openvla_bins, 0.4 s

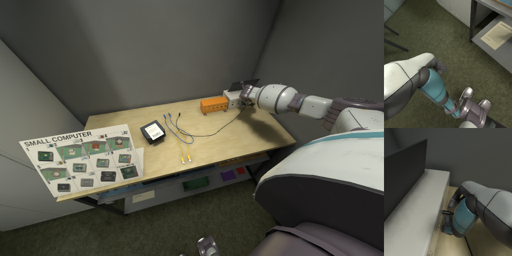R 428 -187 1030, -14 24 96, 99 -6 16, 14, tips 24 34 133, 26 82 135, 9 54 91. L -233 668 538, 47 52 71, 88 -36 -32, 119, tips 21 14 152, 30 -130 154, 6 -130 154. Base. Head -31 49. Camera 1495, 0 -66 -76

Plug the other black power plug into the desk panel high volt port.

135 118 82 128 128 128 29 128 128 128 128 128 128 128 128 129 128 128 128 128 128 128 255 128 128 128 128 128 128 128 128 128 128 128 128 128 128
